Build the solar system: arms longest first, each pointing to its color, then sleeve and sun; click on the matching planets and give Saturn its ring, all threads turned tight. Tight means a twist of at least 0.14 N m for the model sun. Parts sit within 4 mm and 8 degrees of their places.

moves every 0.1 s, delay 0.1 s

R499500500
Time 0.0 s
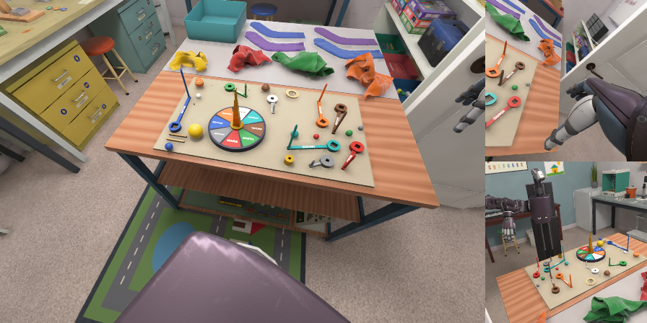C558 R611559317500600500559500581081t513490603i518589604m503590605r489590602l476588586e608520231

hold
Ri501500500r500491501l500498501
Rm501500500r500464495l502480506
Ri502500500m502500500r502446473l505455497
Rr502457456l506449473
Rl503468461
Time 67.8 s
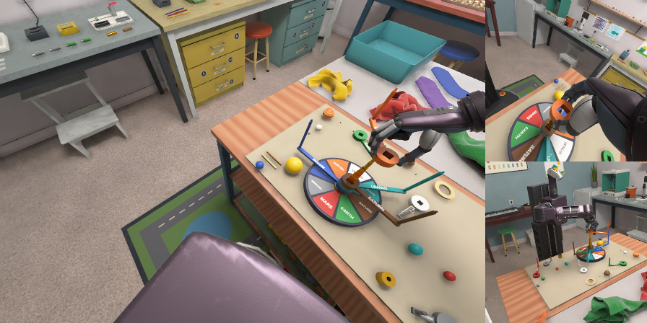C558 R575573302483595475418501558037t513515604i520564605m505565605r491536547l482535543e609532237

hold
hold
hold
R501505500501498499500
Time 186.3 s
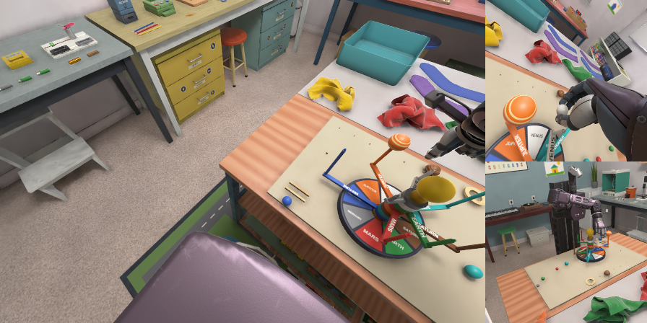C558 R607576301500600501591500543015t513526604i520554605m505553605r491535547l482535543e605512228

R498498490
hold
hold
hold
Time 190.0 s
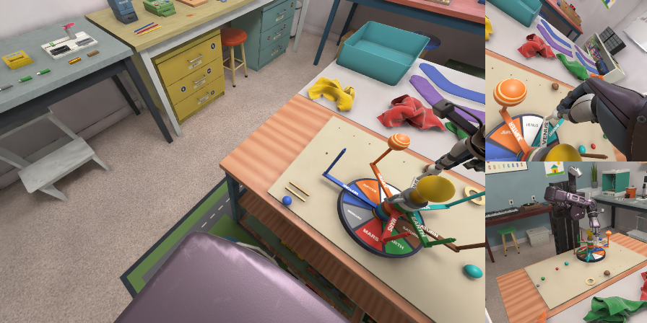C558 R607576298501600501592499540000t512535605i519541605m505546605r491534555l482533549e606512227

R499519499m500495499l500500499
hold
R499519500
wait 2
R499509500
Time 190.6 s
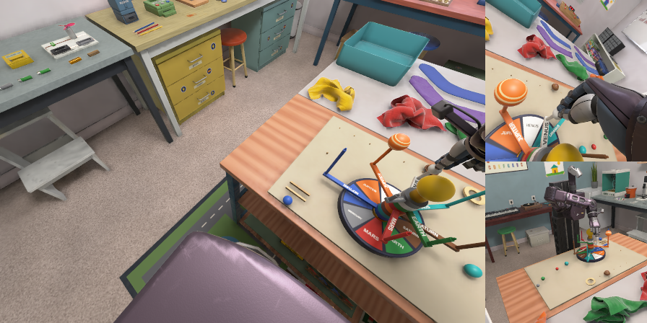C558 R607577298501600501592498540000t512535604i519542605m505546604r491534553l482533548e606512228

R500500500t501508497
R503494502t501504498i500501500m500497500r500500501l501500501
R507491504t501498499i500505500m500502500r500500502
R518495511t501486501i501514501m500512501
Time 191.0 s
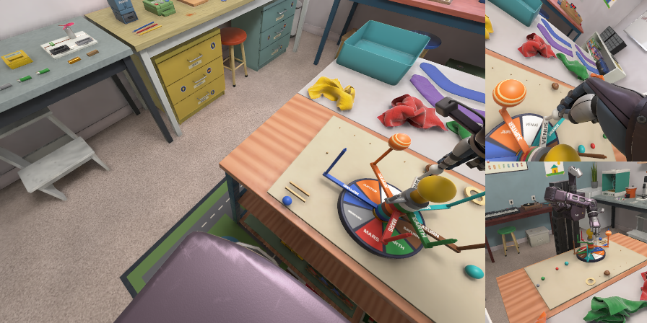C558 R608575298500600500592500540000t512536604i520543605m505544605r491534553l482533548e605511226

R529504517500499500500t500492501i500507501m500506501r500500502l500500502e502505507
R538516520500497500500t500484500i500514500m500514500e504512511
R540526520500496499500t500495500i500504500m500504500e508524511
R538533519501495499500t500486500i500514500m500513500e511535510
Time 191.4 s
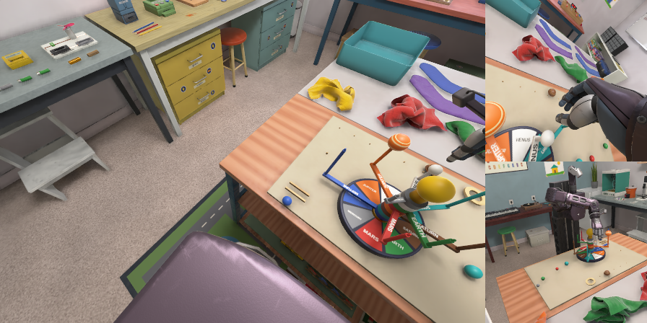C558 R620578304500600499591501542021t512523605i520556606m505557605r492534556l482533550e607517230

R536537518501494499500t500496500i500504500m500503500e509535511
R535538517501494499500t500488500i500511500m500511500
R535539517501494499500
R534538516501494500500
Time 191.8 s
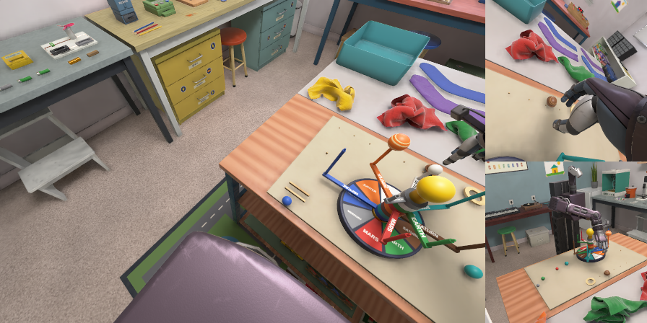C558 R635592312500600499587500549041t512513605i520566606m505566606r492534556l482533550e609530236

R532537515500495500500
R526531513500496499500
R518522510501497499500
R510512505501498499500
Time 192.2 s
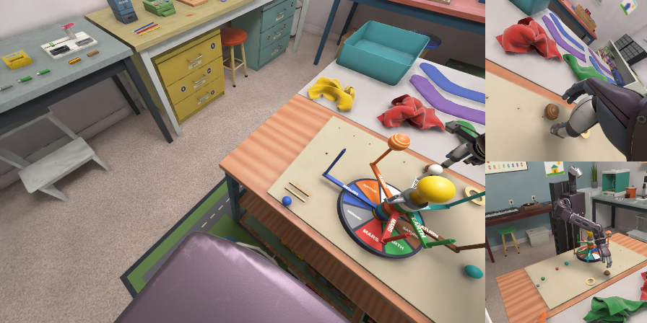C558 R647606317500600499584501554049t512508605i520570606m505570606r492534556l482533550e608541243

hold
hold
hold
hold
R499508500
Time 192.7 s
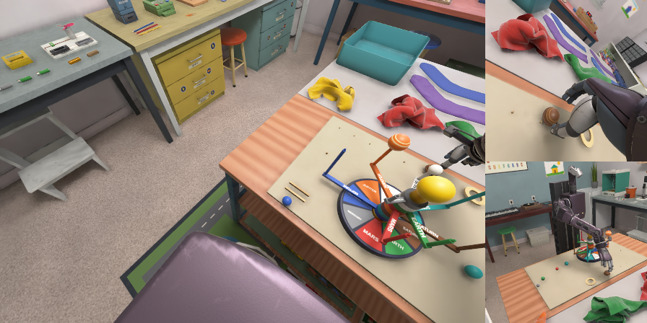C558 R649607318500600500583500556049t512508605i520570606m505570606r492534556l482533550e608543244

R498515500
R498520500
R499520501t500505500i500496500m500495500
R499518500
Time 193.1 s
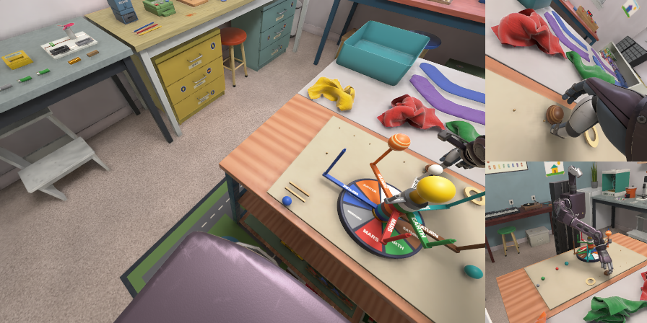C558 R649613318500600500583500556049t512508605i520570606m505570606r492534556l482533550e607547246

R499513500t500505500m500495500
Rt500504500i500494500m500494500
R499502500t500504500i500494500m500494500
Rt500504500i500494500m500494500
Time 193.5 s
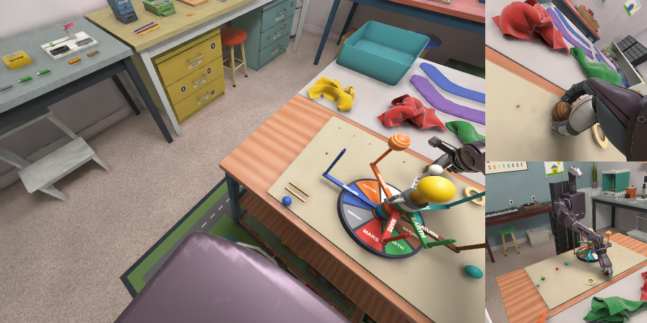C558 R649618318500600500583500556037t513514605i520564606m505563606r492534556l482533550e606549246

Rt500499500i500493500m500499500
Ri500495499m500500499
Rt500507499m500496499r500500499l500500499
Rt501516497i499496498m500493498r500500497l500500498
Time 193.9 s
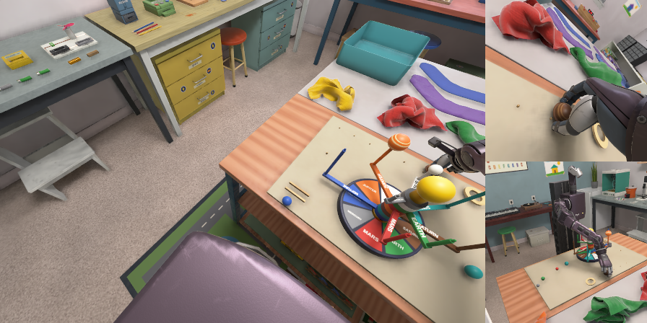C558 R649618318500600500583500556035t512512605i520558606m505561605r492534556l482533550e606549246

Rt501513498i499498499m500495499l501500498
Rt500505499i499497499m500496499l501501498
R498496499t500506499i500495499m500494498r500500498l501501498e501493499
R498488499t500508499i500494499r500500498e502487497
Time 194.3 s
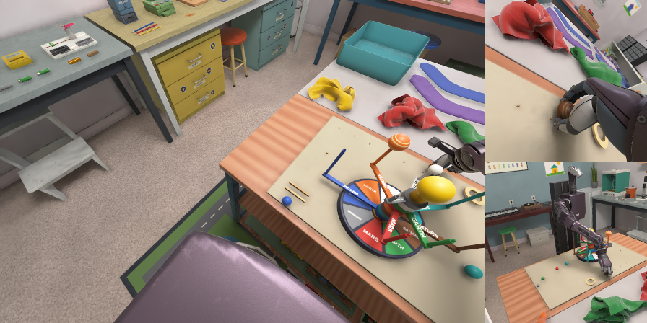C558 R649618318500600500583500556027t513518604i520557605m505559605r492534553l482533548e606549246

R495480496500502500500t500509498i500496499r500500498l500500498
R490477491500505500500t500511498i499496500m500494499r500500498l500500498
R484473486500508500500r500500498e508478479
R480469483500510500500t501512498i499495499m500493498r500500498l500500498e508479476
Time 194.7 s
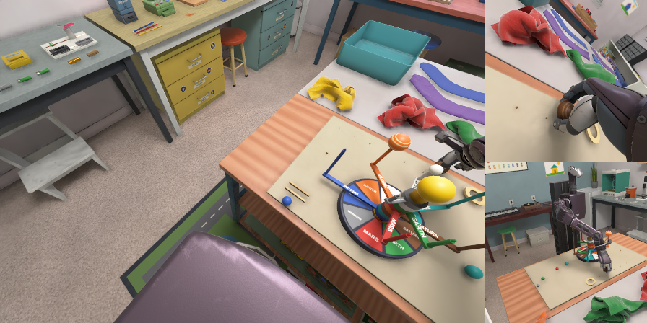C558 R647610316500600500586500552026t512518604i520555605m505558605r492534550l482534545e609541241

R481470484500510500500t501513497i499494498m500492497r500501498e506481479
R486477487500508500500t501515497m500491497l500501498e503483486
R491486492t501516496i499494498r500501499
R495494496500502500500t501507499i500496500m500496500r500501499
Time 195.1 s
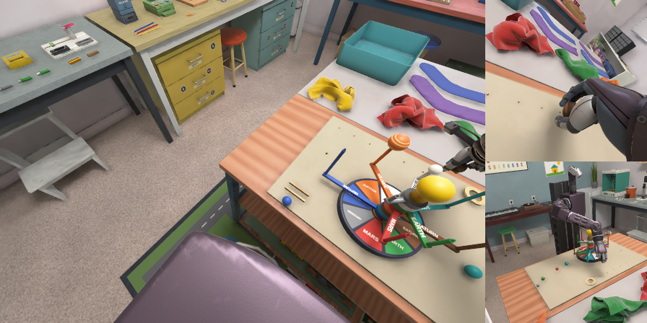C558 R641599310501600500591499541008t513530602i519550603m505551603r492534548l482534543e611535235

Rt500505499i500496500m500497500
Rt499494503i501502502m500500502r500499508l501498507
Rt499495503i501500502m500499502
Rt499496503i501499502m500499502l500499506
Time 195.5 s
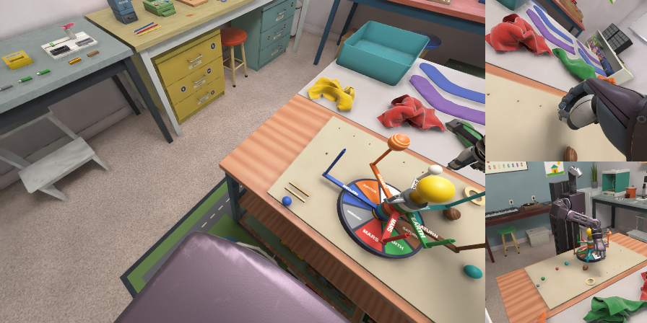C558 R640598309501600501592499540004t513532602i519548604m505548604r492534552l482533546e610535235

Rt500501501i500496500m500497501
Rt500504500i500494499m500495500
Rt500505500i500495500m500495500
Rm500496500
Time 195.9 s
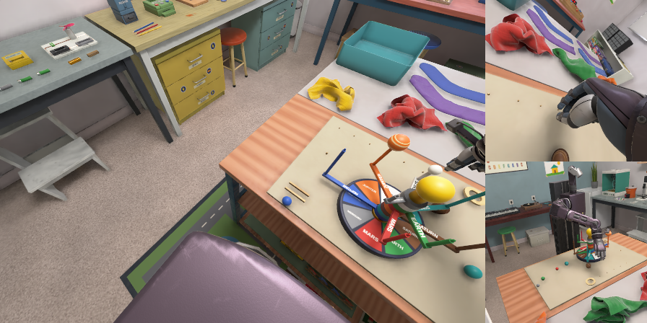C558 R640599309500600500592499540000t513532604i520544605m505545605r492534556l482533550e610535235

Rt500504500
Rt500502499i499497499m500498499
Rt501509497i498495498m499495498r500500498l500500499
Rt501510496i498495498m499495497l501500498
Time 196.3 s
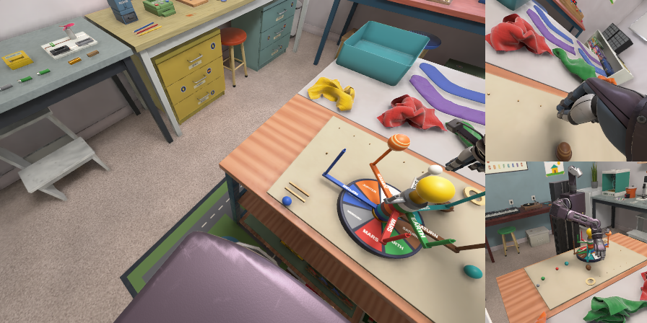C558 R640599309500600500592499540000t513534604i520542605m506542605r492534556l482533550e610535235

Rt500504499i500498499m500498499r500500497
Rl501500498
Rr500500498l500500498
Rr500500498
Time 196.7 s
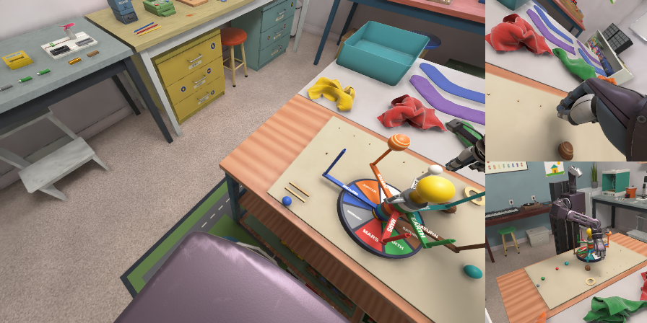C558 R640599309500600500592499540000t513535604i520541605m506541605r492534553l483533548e610535235

Rr500501498l500501499
hold
hold
hold
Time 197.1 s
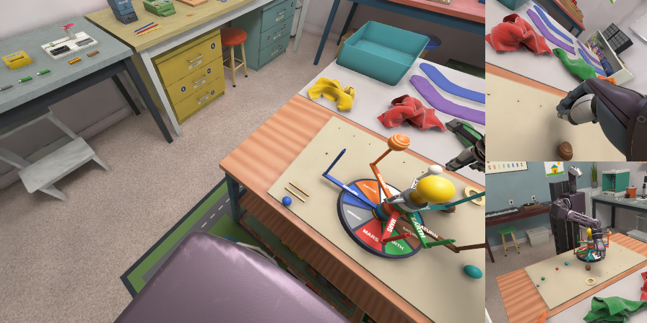C558 R640599309500600500592499540000t513535604i520541605m506541605r492535551l482534546e610535235

hold
hold
hold
hold
